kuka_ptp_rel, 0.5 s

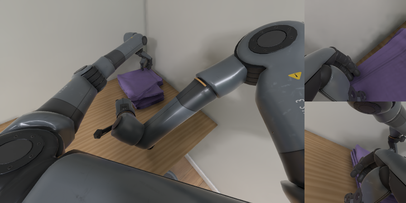R joints 110 15 -106 126 26 -74 135, 346 224 93, 23 25 -94, 85 41 32, 34, tips 17 21 124, 26 72 125, 6 72 125, -15 73 121. L joints 68 36 -45 49 76 -69 -26, 757 227 72, -8 13 -99, -73 67 14, 32, tips 17 -23 124, 26 -71 125, 6 -71 124, -15 -71 121. Torso joints 551. Base. Head 14 52. Camera 122 18 519, 60 15 -79, 24 -97 0

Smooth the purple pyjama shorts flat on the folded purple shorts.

R: PTP_REL {A1 0.02, A2 -0.09, A3 0.00, A4 0.11, A5 -0.05, A6 -0.21, A7 0.10}
R: GRIP(34.2)
L: PTP_REL {A1 0.87, A2 2.52, A3 -0.40, A4 3.60, A5 1.10, A6 -1.90, A7 2.09}
L: GRIP(32.6)
